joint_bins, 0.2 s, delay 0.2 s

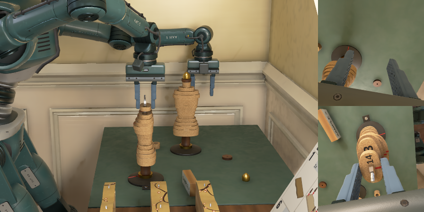R joints 116 34 -123 108 107 -68 156, 430 -142 238, -1 0 -100, -100 2 1, 32. L joints 74 13 -55 36 -124 95 105, 639 210 181, 0 0 -100, 100 -3 0, 55. Torso joints 435. Base. Camera 416 -1600 644, 4 96 -27, 100 -4 0

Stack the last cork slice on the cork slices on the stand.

129 128 127 128 129 128 128 114 128 128 128 128 128 128 128 128 128 128 128 128
